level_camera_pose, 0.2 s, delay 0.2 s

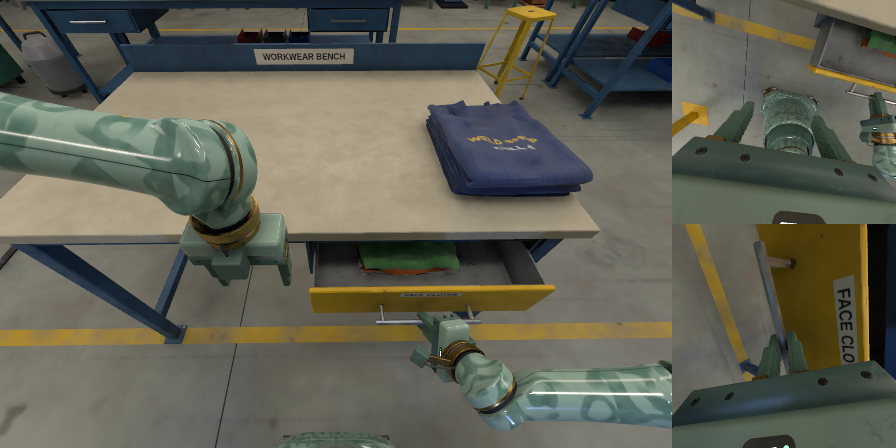R 195 607 206, -20 65 73, -1 -75 66, 11. L -119 363 189, -1 100 0, 100 1 1, 80. Base. Head 0 52. Camera 1267, 0 78 62, 100 0 0
R549652301480565573499425566011 L470591297499600500600501501080 B500500500 E500500

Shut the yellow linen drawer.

R548651312480563575500424565006
